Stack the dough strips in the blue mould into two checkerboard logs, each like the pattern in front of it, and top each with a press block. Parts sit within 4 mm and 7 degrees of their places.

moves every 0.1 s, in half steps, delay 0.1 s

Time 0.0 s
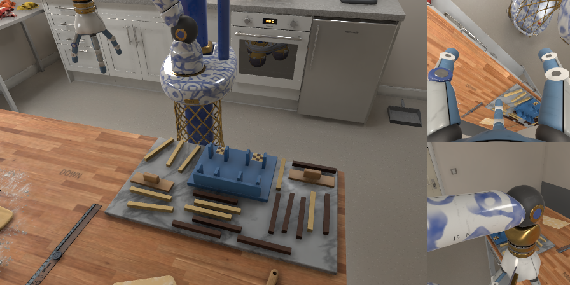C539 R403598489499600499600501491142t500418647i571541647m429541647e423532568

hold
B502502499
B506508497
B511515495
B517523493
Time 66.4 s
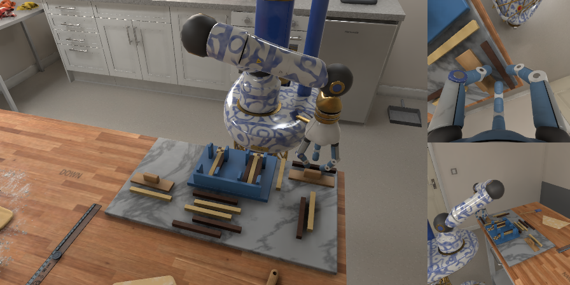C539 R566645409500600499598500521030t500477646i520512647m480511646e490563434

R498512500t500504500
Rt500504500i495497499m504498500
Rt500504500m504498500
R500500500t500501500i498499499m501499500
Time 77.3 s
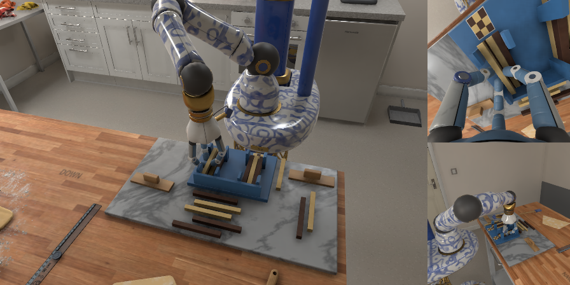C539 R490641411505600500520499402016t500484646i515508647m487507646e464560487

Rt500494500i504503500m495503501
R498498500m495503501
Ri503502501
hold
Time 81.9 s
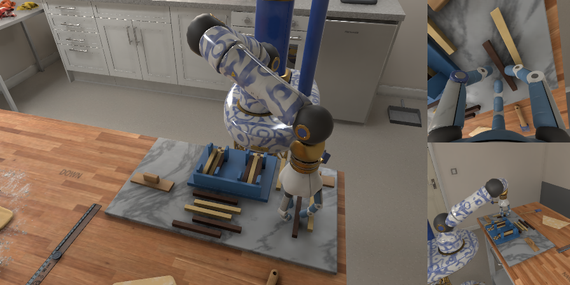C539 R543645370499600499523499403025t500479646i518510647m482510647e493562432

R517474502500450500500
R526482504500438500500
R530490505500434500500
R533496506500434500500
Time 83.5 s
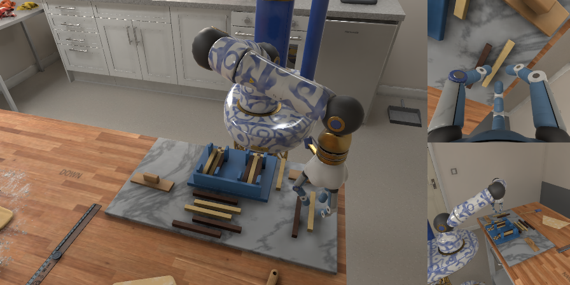C539 R557643372500600500595500470029t500477646i520511647m480512647e497568426

R499518502
R498516500t500503500i497498500m503498500
R500512500t500505500i495497500m504497500
R500508500m504497500
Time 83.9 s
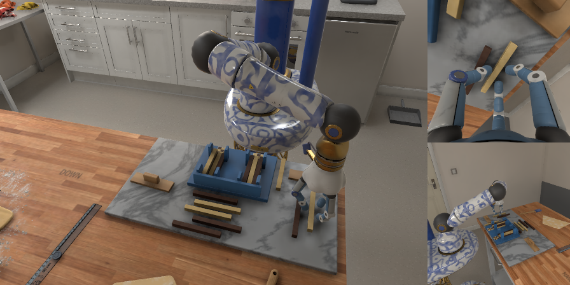C539 R557647372500600500595500470027t500479646i518511647m481511647e496570425

Rt500505500i495497500m505497500
Rt500502500i497498499m503499499
Rt500502499i497498498m503499498
Rt500503499i496498498m503498499
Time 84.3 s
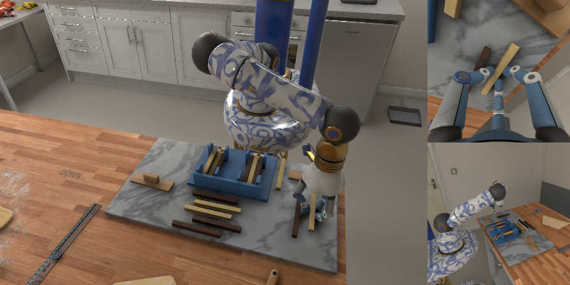C539 R557648372500600500595500470017t500482647i513508646m486508646e496570425

R500496500i498498499
R500478500m501498500
R498456500
R484438510e488476519
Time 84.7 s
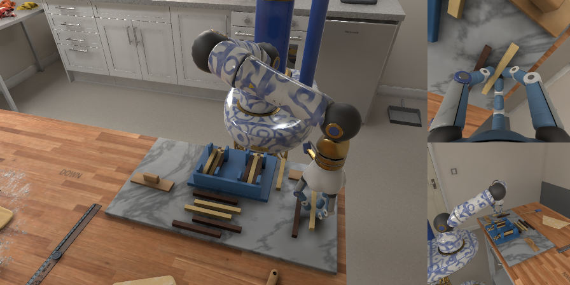C539 R557645372500600500595500470015t500483647i512508646m487508646e496569425

R468434520
R445448536500500502500
R427464547
R417482554502500501500
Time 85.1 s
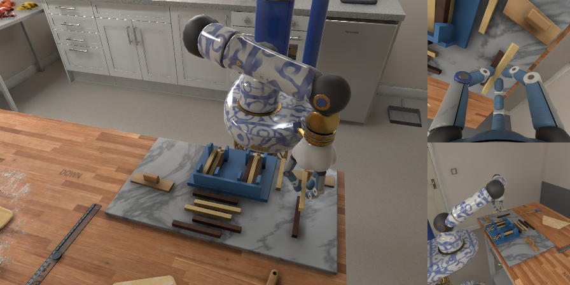C539 R548632378499600499595501470015t500483647i512508646m487508646e491563433

R411494557503500503500e440492571
R407500558
R407500558
R409500558503500503500
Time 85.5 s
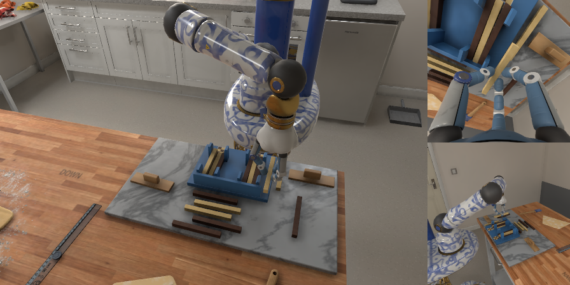C539 R528631390497600500595502470015t500483647i512508646m487508646e478560449

R409500558e455502582
R411500557e457508585
R413500555502500501500e465510583
R427500547503500503500e476508568
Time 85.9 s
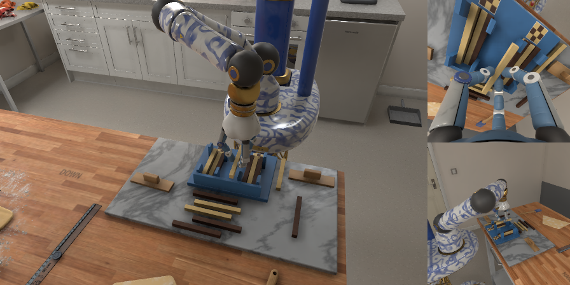C539 R509631402496600500595504470015t500483647i512508646m487508646e468560467

R447500534
R471500518
hold
hold
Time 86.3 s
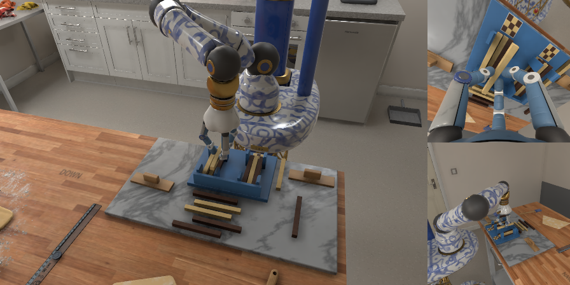C539 R499631408495600501595505470015t500483647i512508646m487508646e464562479

hold
R500508502499500502500
R499516502
R498518500498500500500
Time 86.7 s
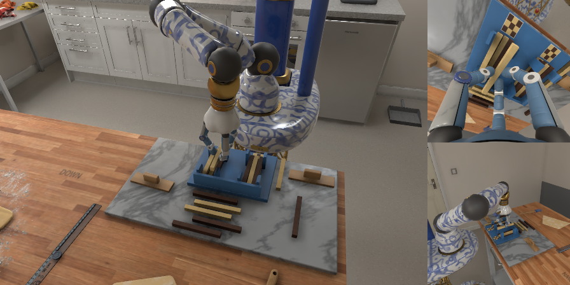C539 R499632408494600501595506470015t500483647i512508646m487508646e464561479

R500518500
R502524500
R502528500
R502524500
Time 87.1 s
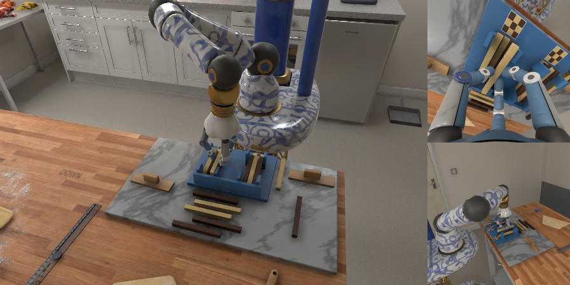C539 R499637408494600500595506470015t500483647i512508646m487508646e463563479

R502516501i500499500m500498500
Rt500501500m500499500
Rt500499500i500501500m500501500
Rt500499500i501501500m499501500
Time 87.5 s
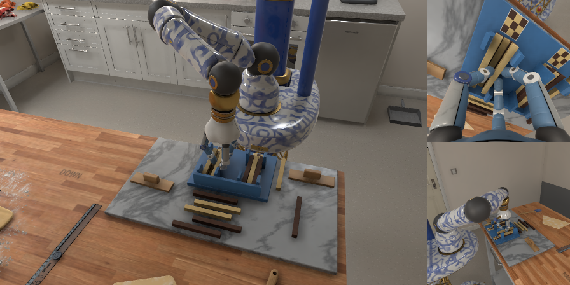C539 R499640408494600500595506470015t500482647i512507646m487507646e463564478

R500496500t500498500i502502500m498502500
Rt500498500i503502500m497502500
Rt500497499i503502500m497502500
Rt500498499i503501500m497501500
